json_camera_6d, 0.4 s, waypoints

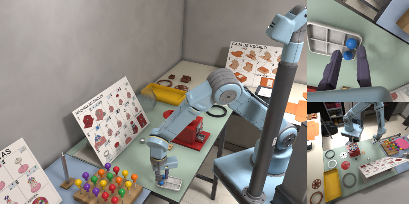R 22 315 1180, 0 87 49, -98 11 -18, 28. Base. Camera 918, 0 -86 -50
{"arm": {"position": [0.022, 0.315, 1.180], "rotation": [0.212, 0.482, -0.850, -0.977, 0.106, -0.184], "gripper": 0.028}, "base": [0.000, 0.000, 0.000]}

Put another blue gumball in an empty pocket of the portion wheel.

{"arm": {"position": [0.024, 0.337, 1.194], "rotation": [0.220, 0.484, -0.847, -0.975, 0.104, -0.194], "gripper": 0.028}, "base": [0.000, 0.000, 0.000]}
